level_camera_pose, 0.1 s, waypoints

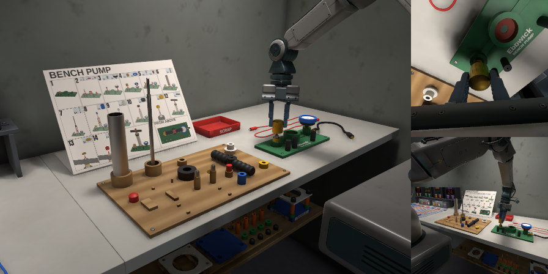R 231 308 971, -3 99 -17, 98 0 -19, 33. Base. Camera 386, 0 34 94, 100 0 0
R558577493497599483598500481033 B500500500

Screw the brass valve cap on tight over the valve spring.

R558582492497598483598500480022 B501500500
